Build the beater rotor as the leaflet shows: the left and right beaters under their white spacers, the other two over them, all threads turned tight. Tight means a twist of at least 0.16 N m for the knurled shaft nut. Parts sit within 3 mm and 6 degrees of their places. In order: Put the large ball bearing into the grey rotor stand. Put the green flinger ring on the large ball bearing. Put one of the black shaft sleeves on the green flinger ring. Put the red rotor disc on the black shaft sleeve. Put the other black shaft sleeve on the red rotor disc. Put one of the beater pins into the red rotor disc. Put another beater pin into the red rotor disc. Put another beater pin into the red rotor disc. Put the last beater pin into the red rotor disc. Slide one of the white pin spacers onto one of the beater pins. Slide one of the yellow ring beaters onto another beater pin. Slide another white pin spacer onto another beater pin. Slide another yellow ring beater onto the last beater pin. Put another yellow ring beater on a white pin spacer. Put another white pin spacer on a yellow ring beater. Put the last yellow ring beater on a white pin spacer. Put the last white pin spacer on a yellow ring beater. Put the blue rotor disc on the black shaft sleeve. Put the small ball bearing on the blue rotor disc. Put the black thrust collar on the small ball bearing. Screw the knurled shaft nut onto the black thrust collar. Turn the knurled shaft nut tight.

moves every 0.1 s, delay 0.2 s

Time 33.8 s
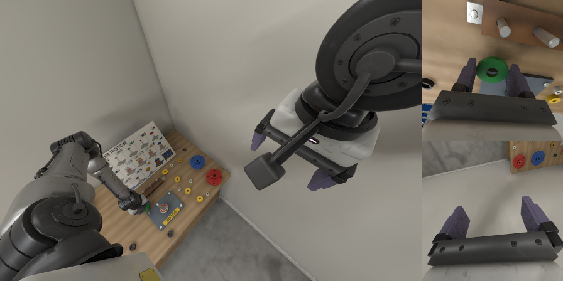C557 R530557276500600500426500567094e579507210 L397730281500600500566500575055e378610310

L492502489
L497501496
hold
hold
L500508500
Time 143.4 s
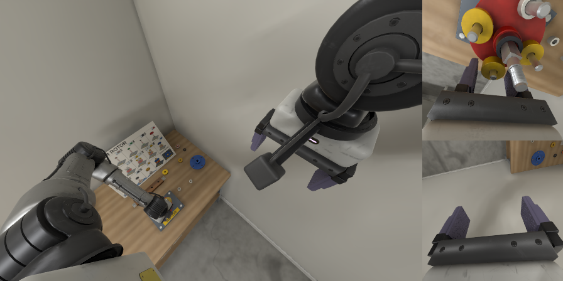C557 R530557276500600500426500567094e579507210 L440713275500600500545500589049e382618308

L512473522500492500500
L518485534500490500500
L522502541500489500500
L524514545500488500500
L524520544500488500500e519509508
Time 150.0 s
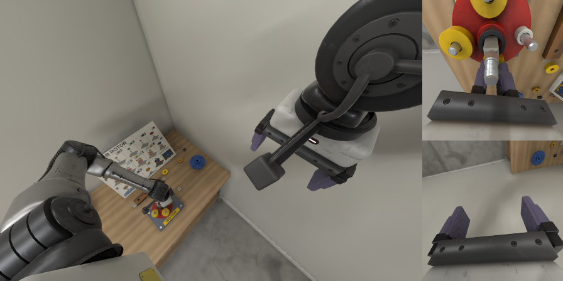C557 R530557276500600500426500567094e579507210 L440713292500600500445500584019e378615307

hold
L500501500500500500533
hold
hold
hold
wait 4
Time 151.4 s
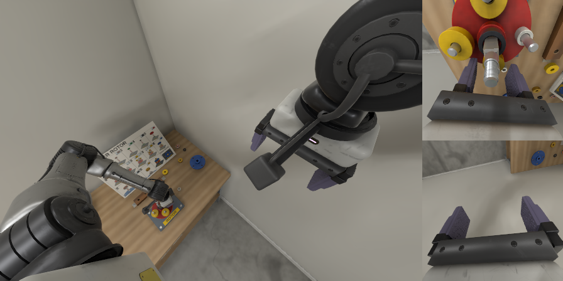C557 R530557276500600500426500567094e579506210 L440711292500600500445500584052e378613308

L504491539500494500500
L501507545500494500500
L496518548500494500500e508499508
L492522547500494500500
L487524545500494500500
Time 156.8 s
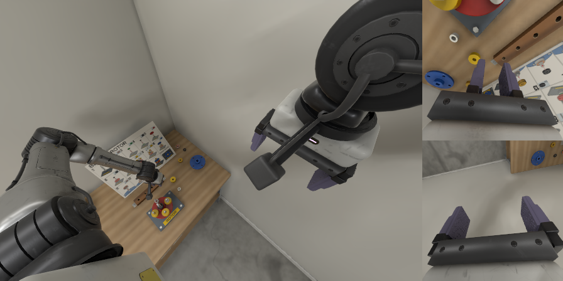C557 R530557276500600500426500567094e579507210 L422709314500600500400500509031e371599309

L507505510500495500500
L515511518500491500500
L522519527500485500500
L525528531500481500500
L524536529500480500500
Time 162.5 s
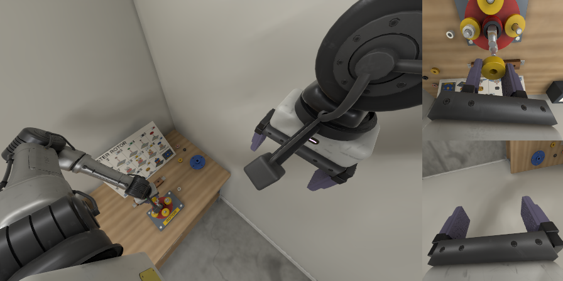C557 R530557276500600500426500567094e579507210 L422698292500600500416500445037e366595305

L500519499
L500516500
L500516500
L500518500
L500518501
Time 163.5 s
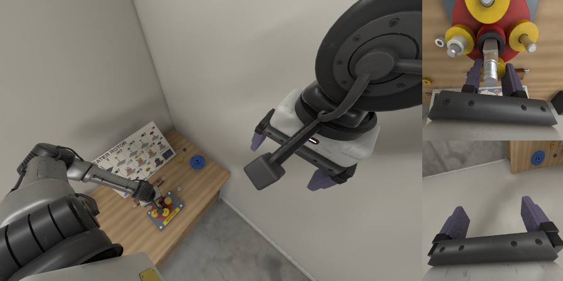C557 R530557276500600500426500567094e579507210 L422713291500600500416500445037e367608300

L500500501500500500512
hold
hold
hold
hold
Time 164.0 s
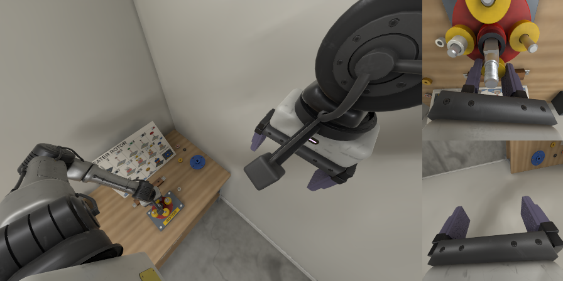C557 R530557276500600500426500567094e579507210 L422713291500600500416500445037e367608300

hold
L500498500
L500490500
L500481502500501500500
L503475516500504500500
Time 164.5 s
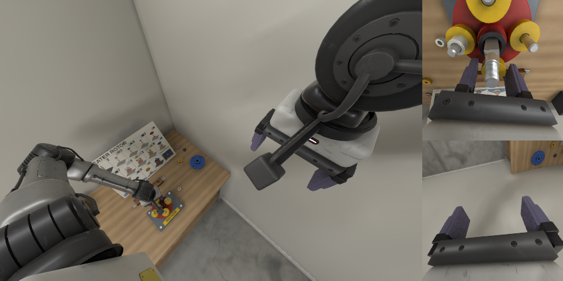C557 R530557276500600500426500567094e579507210 L422713291500600500416500445049e367607300

L507477530500506500500
L516496540500508500500
L524518538500508500500e516524505
L532534530500508500500
L536539523500508500500
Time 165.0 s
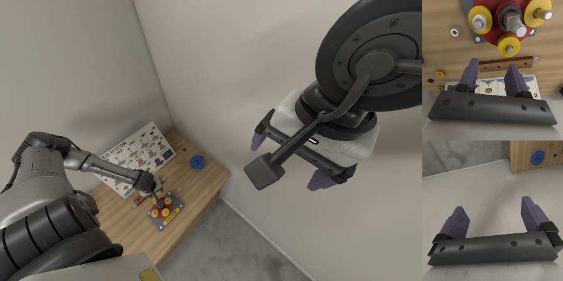C557 R530557276500600500426500567094e579507210 L427706304500600500412500453049e370604305

L538541512500508500500
L537540505500508500500
L529532501500506500500
L519523499501504500500
L509512499501502500500
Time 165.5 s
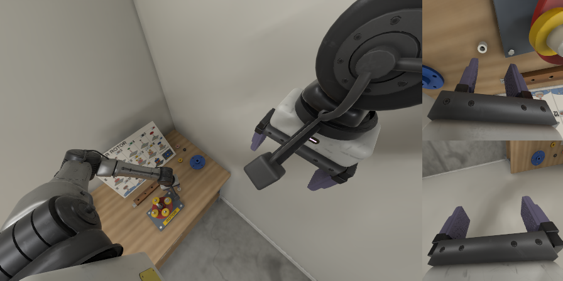C557 R530557276500600500426500567094e579506210 L443724312500600500406500465049e382624303

hold
hold
hold
L500500500500500500485
hold
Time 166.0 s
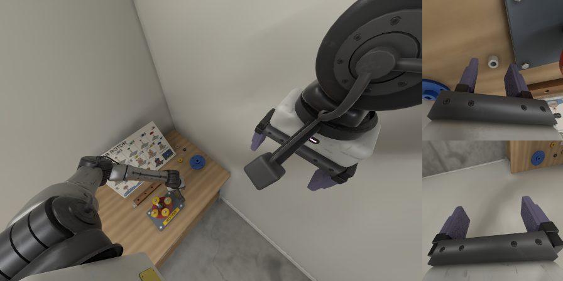C557 R530557276500600500426500567094e579506210 L449730312500600500405500469049e387630301

hold
hold
hold
hold
L500501500
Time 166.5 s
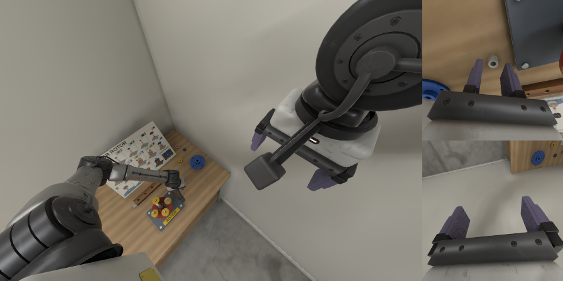C557 R530557276500600500426500567094e579506210 L449730312500600500405500469034e387630301

L498509500
L498516500
L498520500
L500519500
L499512500
L500504500
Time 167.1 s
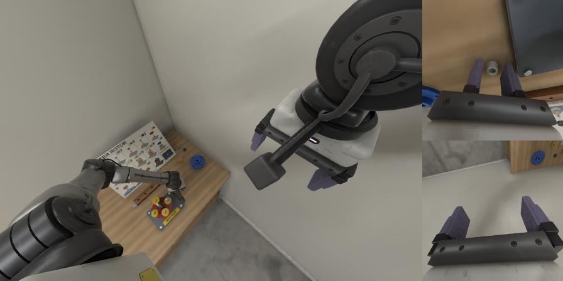C557 R530557276500600500426500567094e579506210 L448737312500600500405500469034e390634299

hold
hold
L500500500500500500479
L500500500
hold
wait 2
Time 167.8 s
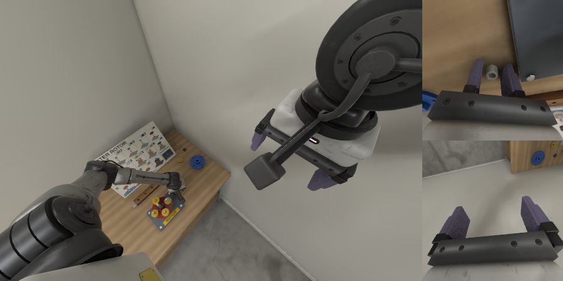C557 R530557276500600500426500567094e579506210 L448738312500600500405500469034e391635298

hold
L500498500
L501491499500501500500
L501480498500502500500
L505468490500505500500e488483509
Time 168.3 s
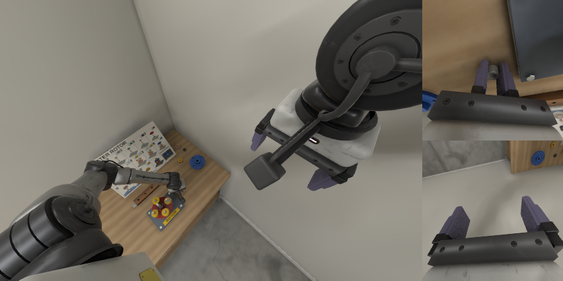C557 R530557276500600500426500567094e579506210 L448738312500600500405500469019e390634299

L510459480500507500500e488481510
L513457471500509500500
L513457466500510500500
L509459462499510500500
L506459460499510500500
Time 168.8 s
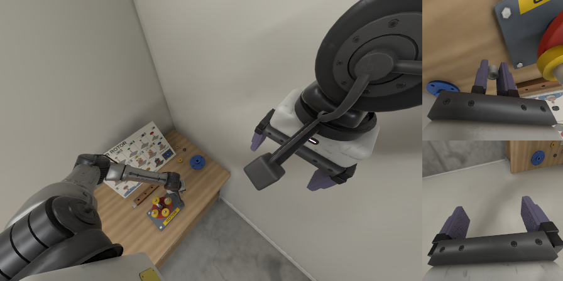C557 R530557276500600500426500567094e579507210 L451722305500600501403500478019e385627302

L498460460500510500500
L491461461500510500500
L479464464499509500500
L469468468499509500500
L458476475500510501500
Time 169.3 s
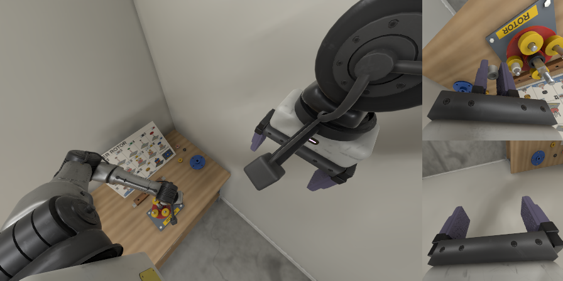C557 R530557276500600500426500567094e579507210 L451699283501600501400501497019e377619303

L452488483500510501500
L451505491500510500500
L456520497499509500500
L472526499500507500500
L487523500500505500500
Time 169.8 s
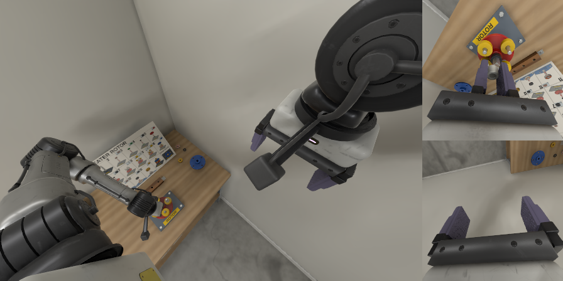C557 R530557276500600500426500567094e579507210 L429693274500600500401500514019e367602304

L497514500
L500505501
L500501501
hold
L500501500
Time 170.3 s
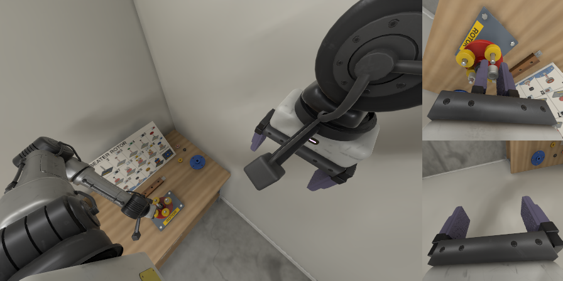C557 R530557276500600500426500567094e579507210 L424701274500600500402500520019e367603303

L500506501
L500511501e504507500
L500513500
L500512500
L499515500
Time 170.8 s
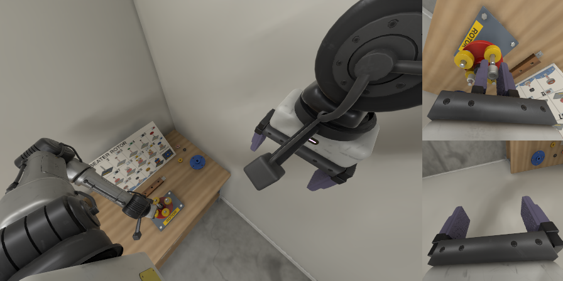C557 R530557276500600500426500567094e579507210 L424704274500600500402500520019e368606302

L499518500
L500518500
L500514500
L499508500
hold
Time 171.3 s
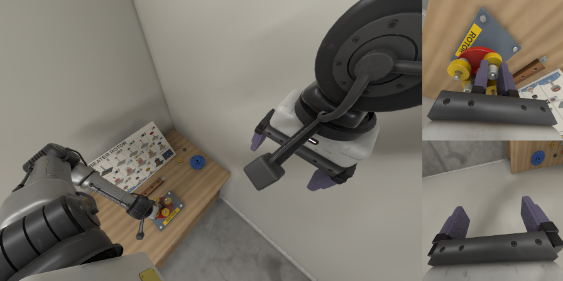C557 R530557276500600500426500567094e579507210 L424711274500600500402500520019e369610300

hold
L500500500
L500500500500500500535
hold
hold
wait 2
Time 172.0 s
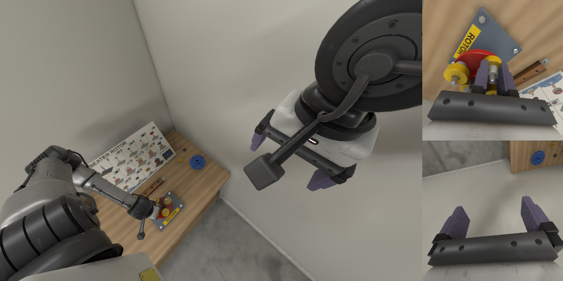C557 R530557276500600500426500567094e579507210 L423713274500600500402500520019e369612299

hold
hold
hold
L500498500
L500490500
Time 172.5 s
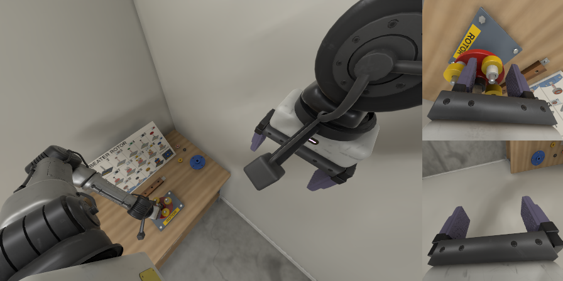C557 R530557276500600500426500567094e579507210 L423713274500600500402500520054e369612299

L500480500
L500469501
L501462502
L506463510500499500500
L512472520500498500500
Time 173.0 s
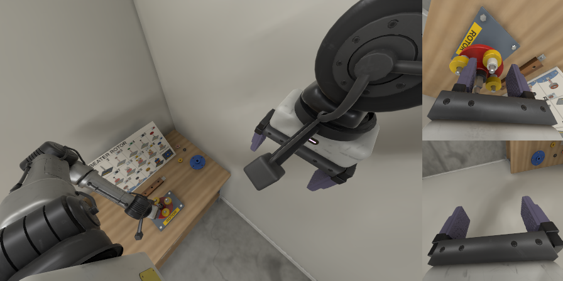C557 R530557276500600500426500567094e579507210 L423706274500600500402500520054e368606302

L521488534500497500500
L526502544500496500500
L530512549500495500500
L530515549500495500500
L529516549500496500500
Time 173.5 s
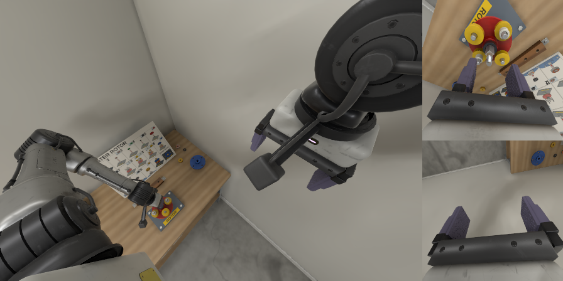C557 R530557276500600500426500567094e579507210 L431695287500600500401500516054e369600307

L528516549500496500500e521521508
L528517549500495500500
L528518548501495500500
L528520548501495500500
L528520547501496500500
